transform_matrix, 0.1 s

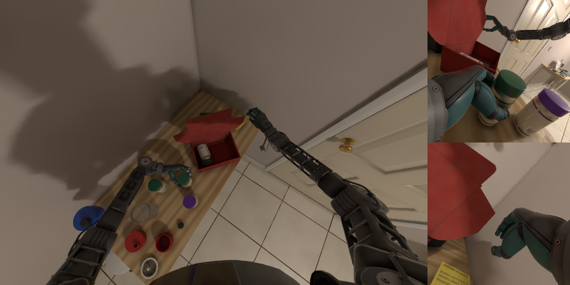R 646 -243 1001, 74 30 -60, 47 39 79, 26, tips 15 26 124, 21 67 125, 4 68 125, -12 68 122. L 332 148 894, -69 -52 -50, -60 80 -1, 55, tips 16 -12 125, 21 -81 125, 4 -82 125, -13 -80 121. Base. Camera 217 -4 1702, 38 -3 -93, -7 -100 0
right matrix: -0.471 0.474 0.744 0.646 0.870 0.390 0.302 -0.243 -0.147 0.789 -0.596 1.001; gripper: 0.026; thumb: 0.015 0.026 0.124; index: 0.021 0.067 0.125; middle: 0.004 0.068 0.125; ring: -0.012 0.068 0.122
left matrix: -0.401 -0.602 -0.691 0.332 -0.296 0.798 -0.524 0.148 0.867 -0.005 -0.498 0.894; gripper: 0.055; thumb: 0.016 -0.012 0.125; index: 0.021 -0.081 0.125; middle: 0.004 -0.082 0.125; ring: -0.013 -0.080 0.121
base: 0.000 0.000 0.000

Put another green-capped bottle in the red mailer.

right ring: -0.012 0.069 0.122
left matrix: -0.400 -0.602 -0.691 0.332 -0.297 0.798 -0.524 0.148 0.867 -0.005 -0.498 0.896; gripper: 0.040; thumb: 0.017 -0.033 0.121; index: 0.021 -0.069 0.124; middle: 0.004 -0.075 0.124; ring: -0.012 -0.078 0.121
